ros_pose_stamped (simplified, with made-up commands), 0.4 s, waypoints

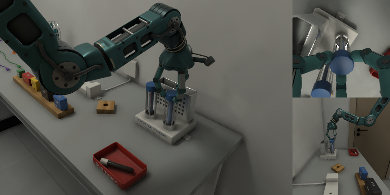R 486 274 999, 0 0 -100, -73 -68 -1, 32, tips 0 -24 152, 22 13 151, -21 12 152. Base. Camera 355 -341 1352, 7 86 -51, 100 -6 4
pose: {position: {x: 0.4860, y: 0.2742, z: 0.9992}, orientation: {x: -0.917, y: 0.399, z: -0.001, w: 0.003}}
gripper: {position: 0.0322}
thumb: {thumb_x: 0.0000, thumb_y: -0.0235, thumb_z: 0.1518}
index: {index_x: 0.0217, index_y: 0.0125, index_z: 0.1513}
middle: {middle_x: -0.0213, middle_y: 0.0123, middle_z: 0.1518}
base: {forward: 0.0000, left: 0.0000, turn_left: 0.000}

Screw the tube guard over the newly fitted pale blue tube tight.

pose: {position: {x: 0.4844, y: 0.2727, z: 1.0007}, orientation: {x: -0.930, y: 0.367, z: 0.001, w: 0.001}}
gripper: {position: 0.0338}
thumb: {thumb_x: 0.0000, thumb_y: -0.0245, thumb_z: 0.1517}
index: {index_x: 0.0230, index_y: 0.0132, index_z: 0.1516}
middle: {middle_x: -0.0227, middle_y: 0.0130, middle_z: 0.1521}
base: {forward: 0.0009, left: 0.0000, turn_left: 0.001}
